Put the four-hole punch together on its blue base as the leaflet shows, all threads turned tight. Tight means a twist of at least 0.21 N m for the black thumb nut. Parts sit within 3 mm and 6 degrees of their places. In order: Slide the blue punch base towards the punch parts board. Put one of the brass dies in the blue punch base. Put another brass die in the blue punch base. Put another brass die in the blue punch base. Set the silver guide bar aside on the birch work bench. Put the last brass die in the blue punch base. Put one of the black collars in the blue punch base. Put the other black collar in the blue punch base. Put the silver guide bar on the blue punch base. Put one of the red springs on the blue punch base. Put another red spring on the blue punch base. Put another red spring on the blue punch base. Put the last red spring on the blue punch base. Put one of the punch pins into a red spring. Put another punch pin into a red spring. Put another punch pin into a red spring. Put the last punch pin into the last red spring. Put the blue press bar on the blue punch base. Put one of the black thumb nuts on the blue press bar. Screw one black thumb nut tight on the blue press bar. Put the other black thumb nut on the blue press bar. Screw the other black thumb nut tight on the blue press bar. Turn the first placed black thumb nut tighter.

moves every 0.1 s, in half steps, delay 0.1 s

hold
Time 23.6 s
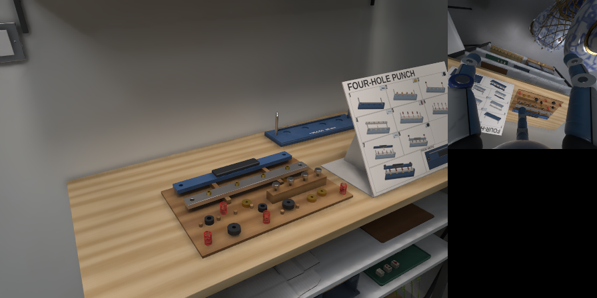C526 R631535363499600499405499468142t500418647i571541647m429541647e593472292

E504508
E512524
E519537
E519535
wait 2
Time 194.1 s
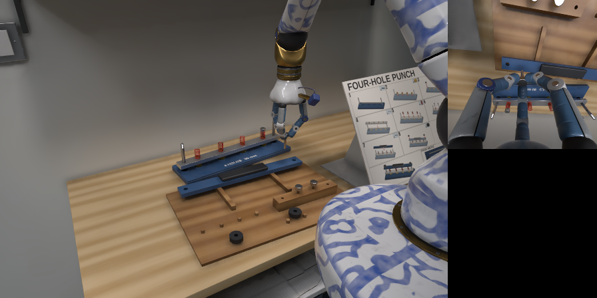C526 R539587450500600500400500497012t500486646i512507646m488508646e548475389

R437486572e466550536
R439488573
R440492571502502501500
R447494565
R453498555
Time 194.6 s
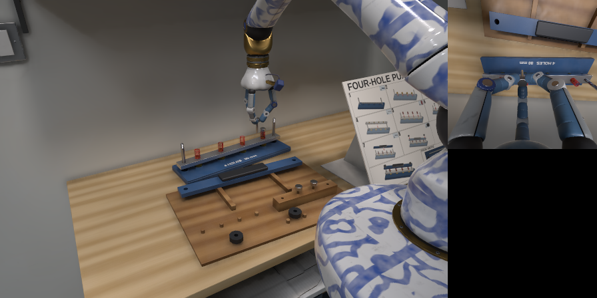C526 R520583471501600499400501498012t500486646i512507646m488508646e540489399

R461506545
R476516529
R488522515
R496514505
hold
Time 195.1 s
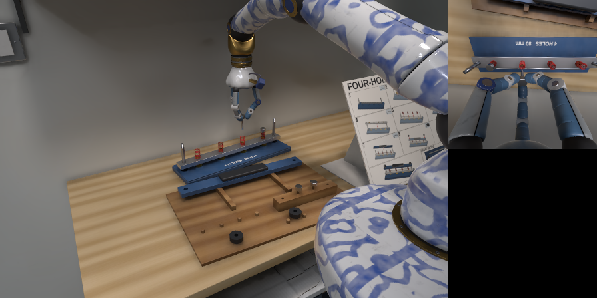C526 R512586481501600500400501498012t500486646i512507646m488508646e538503407

hold
R503512499t500512494i484491490m514490491
R503524499
R502528501
R500526500
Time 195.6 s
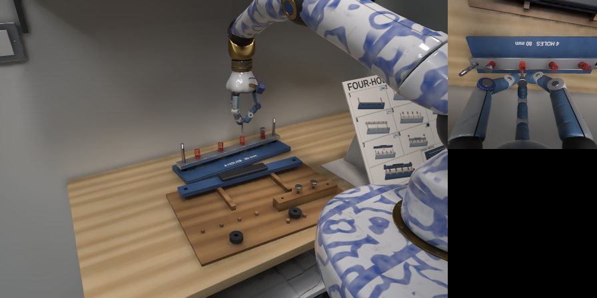C526 R512589481500600500400500498012t500486646i512507646m487507646e538504408

R500524500
R500522500
R500518500
R500514500
R501510498
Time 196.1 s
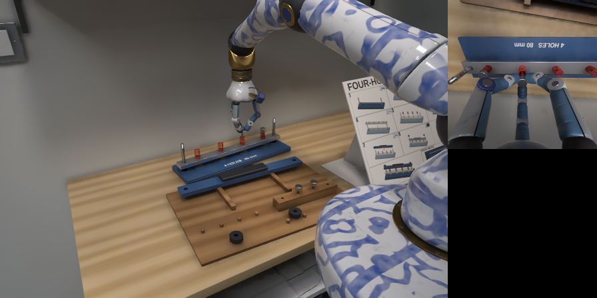C526 R512595482500600500400500498012t500486646i512507646m487507646e537507409

R501510498
R500514500
R500516500
R500514500
R500512500
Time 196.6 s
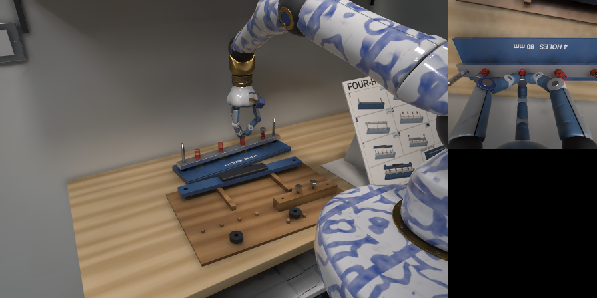C526 R512599482500600500400500498012t500486646i512507646m487507646e537508410

R500508500
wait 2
Rt500506497i492495496m507495496
Rt500501500i499500500m501500500
Rt500499500i501501500m499500500
Rt500499500i501501500m499501500
Rt500498500i502501500m498501500
